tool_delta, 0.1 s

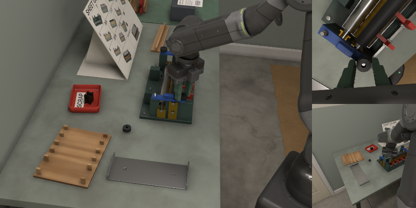R 124 788 1028, 0 100 1, 78 0 62, 30. Base. Camera 901, 3 63 78, 100 -5 0

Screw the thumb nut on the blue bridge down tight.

R500499500500500439500 B500500500
